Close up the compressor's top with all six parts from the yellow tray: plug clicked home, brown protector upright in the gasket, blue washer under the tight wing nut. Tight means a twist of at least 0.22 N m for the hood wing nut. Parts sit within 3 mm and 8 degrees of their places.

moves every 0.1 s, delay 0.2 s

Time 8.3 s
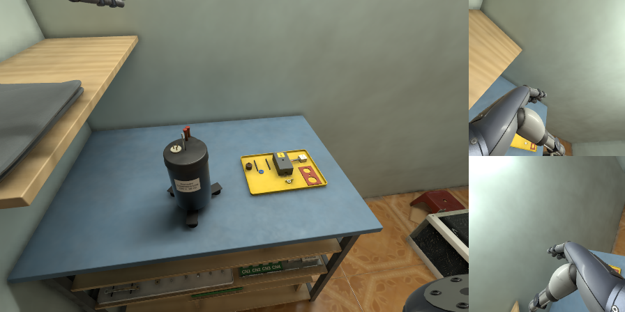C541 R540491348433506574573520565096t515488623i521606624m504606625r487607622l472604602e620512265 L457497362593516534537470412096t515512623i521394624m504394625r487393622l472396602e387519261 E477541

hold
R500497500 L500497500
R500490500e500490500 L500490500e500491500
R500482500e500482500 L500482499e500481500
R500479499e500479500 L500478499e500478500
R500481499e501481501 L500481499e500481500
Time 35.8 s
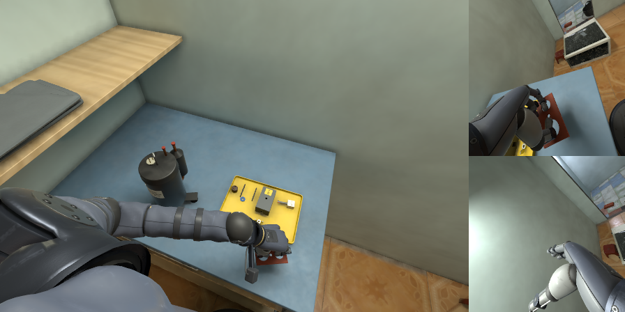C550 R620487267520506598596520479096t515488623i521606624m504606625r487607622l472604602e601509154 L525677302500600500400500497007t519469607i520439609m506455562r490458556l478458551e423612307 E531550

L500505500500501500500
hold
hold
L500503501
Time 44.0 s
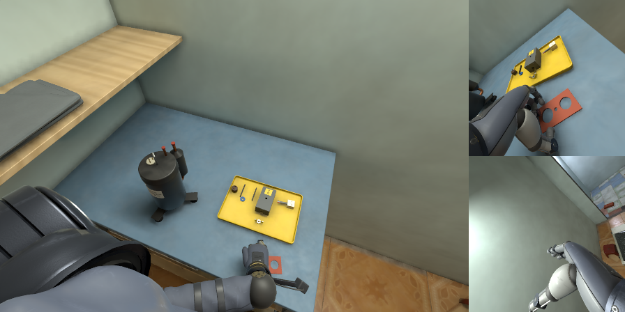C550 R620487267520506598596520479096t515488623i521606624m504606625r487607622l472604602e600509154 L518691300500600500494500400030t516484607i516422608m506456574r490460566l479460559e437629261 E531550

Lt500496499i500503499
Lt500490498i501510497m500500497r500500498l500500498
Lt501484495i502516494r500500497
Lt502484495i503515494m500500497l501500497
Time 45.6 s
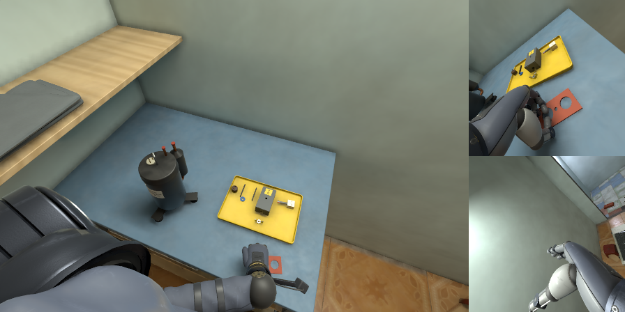C549 R620487267520506598596520479096t515488623i521606624m504606625r487607622l472604602e600509154 L518691300500600500494500400000t517466606i519446608m506456574r490460566l478461560e437629261 E531550

L500497500t499513500i498483499
L500495500t497520502i496474501
L499494500t496519506i497478506
L499494500t499513505i498486505
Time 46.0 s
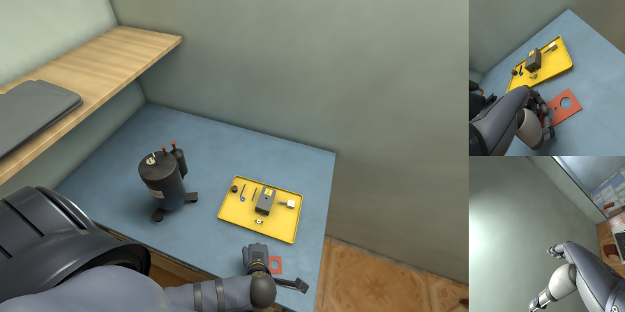C549 R620487267520506598596520479096t515488623i521606624m504606625r487607622l472604602e600509154 L518690300500600500494500400011t517472607i518436608m506456574r490460566l478461560e437629261 E531550

L500496500
L500498500t501503501
Lt499501500
L500499500t499500500
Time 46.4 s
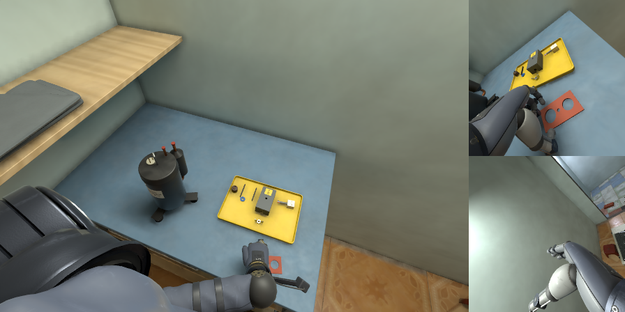C549 R620487267520506598596520479096t515488623i521606624m504606625r487607622l472604602e600509154 L518688300500600500494500400036t515488612i515418613m506456574r490460566l478461560e437629261 E531550

hold
hold
hold
hold
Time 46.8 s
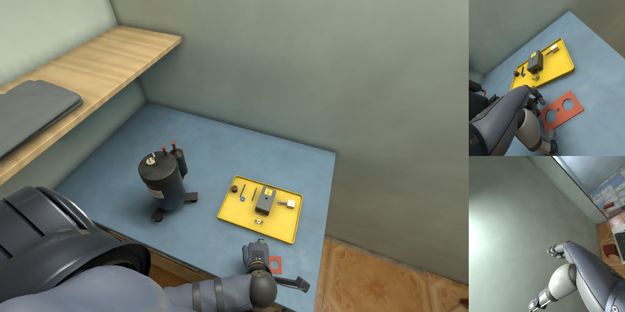C549 R620487267520506598596520479096t515488623i521606624m504606625r487607622l472604602e600509154 L518687300500600500494500400036t515488612i515418613m506456574r490460566l478461560e437629261 E531550

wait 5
L500500501
L501501502
L500504501
L500507500
L500507500
L500505500
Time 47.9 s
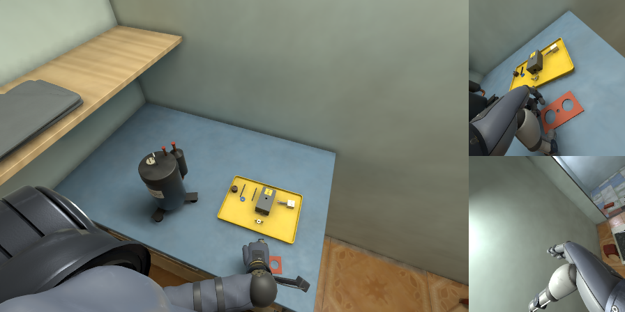C550 R620487267520506598596520479096t515488623i521606624m504606625r487607622l472604602e600509154 L518689300500600500494500400036t515488612i515418613m506456574r490460566l478461560e437629261 E531550

L500503500
L499503500t501500500
hold
Lt501501501
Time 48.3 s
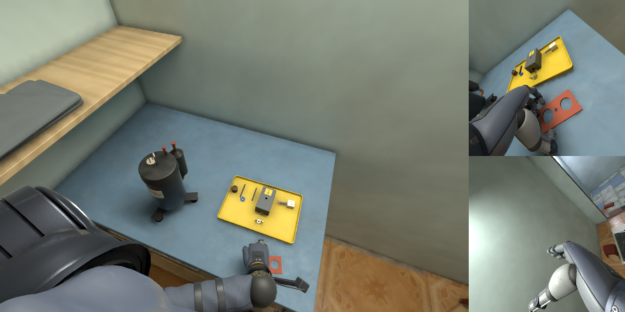C549 R620487267520506598596520479096t515488623i521606624m504606625r487607622l472604602e601509154 L518690301500600500494500400036t514488612i515418613m506456574r490460566l478461560e438629261 E531550

Li500499501
Lt501501501
Lt502496496i501504495
L499504500t502495495i501505495
L500505500t501495495
L500503500t500496497i500504498
L500502500t500497500i500502500
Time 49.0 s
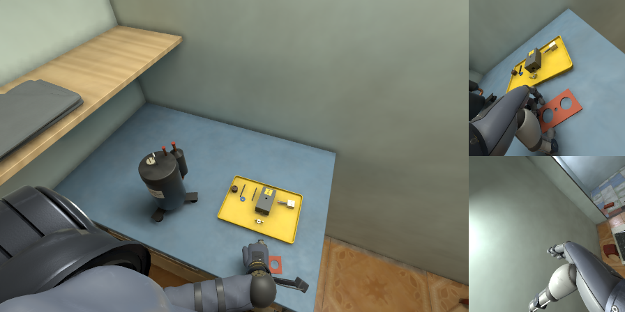C549 R620487267520506598596520479096t515488623i521606624m504606625r487607622l472604602e600509154 L518691300500600500494500400032t516485609i516422609m506456574r490460566l478461560e438629261 E531550

Li500503500m500500498r500500498l500499498
hold
Lm500500497r500500497
Ll501500498
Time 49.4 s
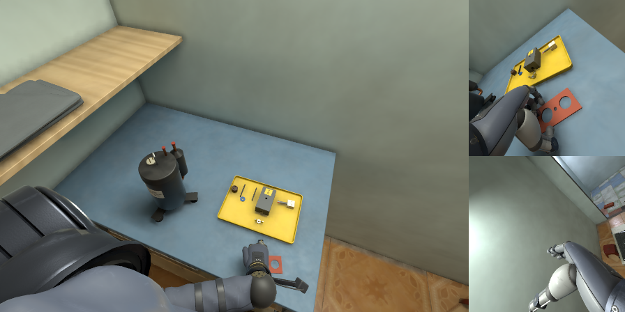C549 R620487267520506598596520479096t515488623i521606624m504606625r487607622l472604602e600509154 L518691301500600500494500400029t516484607i516422608m506456573r490460565l478461559e438629261 E531550

hold
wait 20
L500500500
hold
Lt500496499i501505498r500499500
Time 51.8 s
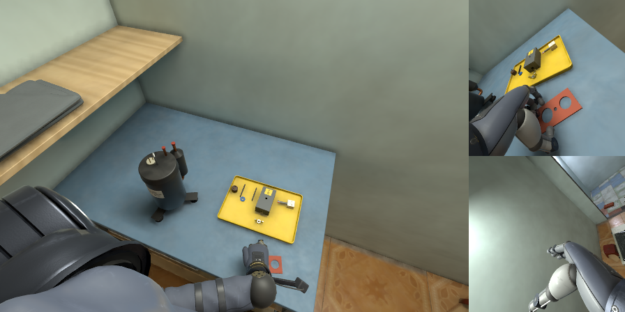C549 R620487267520506598596520479096t515488623i521606624m504606625r487607622l472604602e600509154 L518691301500600500494500400029t516484607i516423608m506456571r490460563l479461557e438629261 E531550

hold
L500500500
hold
Lt500494499i501506499m500500499r500500499
hold
Lt500495499l500500499
Lt500498500i500502500l500499500
Lt500501500i500499500m500500501r500500501l500500501
Lt499503501i499497502l500500501
Lt499504502i499496503
Li499497503
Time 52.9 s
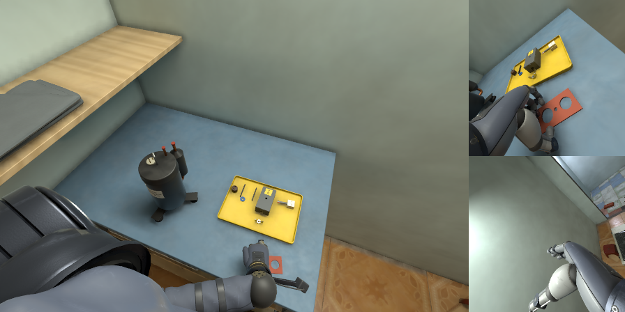C549 R620487267520506598596520479096t515488623i521606624m504606625r487607622l472604602e600509154 L518691300500600500494500400031t516485608i516422608m506456571r490459563l479460557e438629261 E531550

hold
Li500498502
hold
Li499497502
hold
Lt501495497i500503497m500500503r500500503l500501503
Lt501494497
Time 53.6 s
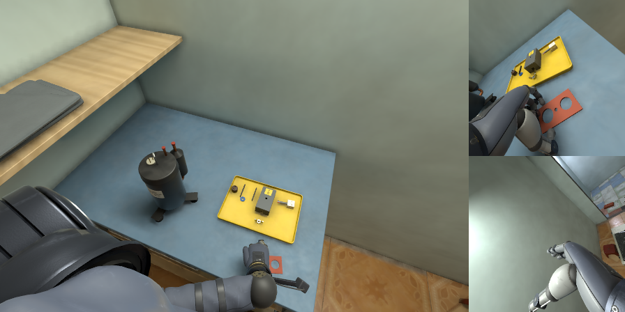C549 R620487267520506598596520479096t515488623i521606624m504606625r487607622l472604602e600509154 L518691301500600501494501400034t515488609i515421611m506456571r490459563l479460557e438629261 E531550

Li501504497m500500503
Lt500499500i500499500
Lt500497500i500503500m500500499r500500499l501499499
Lm500500498r500500498l501499498
Lt501496499i501505498m500500497
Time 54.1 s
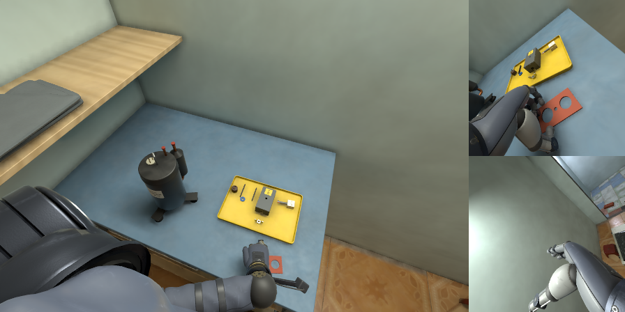C549 R620487267520506598596520479096t515488623i521606624m504606625r487607622l472604602e600509154 L518691300500600500494500400029t516483607i516422609m506456574r490459565l479461559e438629261 E531550

Lr500500498l500500498
Lt500495499
Lm500500499r500500498
Lt500494498i501506498m500500498l500500499
Lt500493498i501507498
hold
